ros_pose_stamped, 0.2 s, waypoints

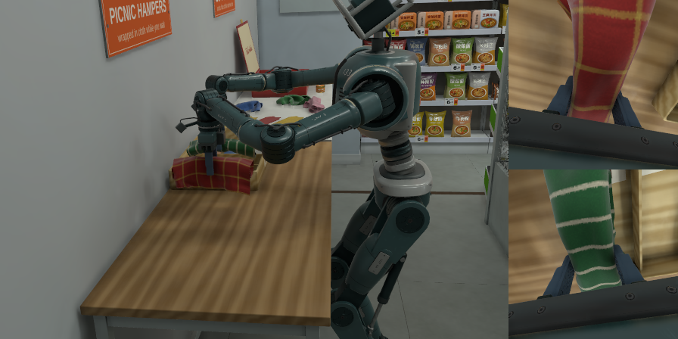R 553 -57 161, 0 1 -100, 1 -100 -1, 54. L 526 204 166, 0 0 -100, 1 -100 0, 49. Base. Camera 164 1711 706, 14 -93 -34, -99 -14 -4
right_pose: {position: {x: 0.5528, y: -0.0568, z: 0.1606}, orientation: {x: -1.000, y: -0.006, z: -0.001, w: 0.007}}
right_gripper: {position: 0.0544}
left_pose: {position: {x: 0.5259, y: 0.2044, z: 0.1659}, orientation: {x: -1.000, y: -0.003, z: 0.000, w: 0.000}}
left_gripper: {position: 0.0489}
base: {forward: 0.0000, left: 0.0000, turn_left: 0.000}

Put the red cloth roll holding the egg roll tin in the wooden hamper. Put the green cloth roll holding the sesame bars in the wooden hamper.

right_pose: {position: {x: 0.5524, y: -0.0569, z: 0.1613}, orientation: {x: -1.000, y: -0.010, z: -0.001, w: 0.006}}
right_gripper: {position: 0.0505}
left_pose: {position: {x: 0.5255, y: 0.2037, z: 0.1665}, orientation: {x: -1.000, y: 0.002, z: -0.001, w: 0.001}}
left_gripper: {position: 0.0465}
base: {forward: 0.0006, left: -0.0139, turn_left: 0.000}
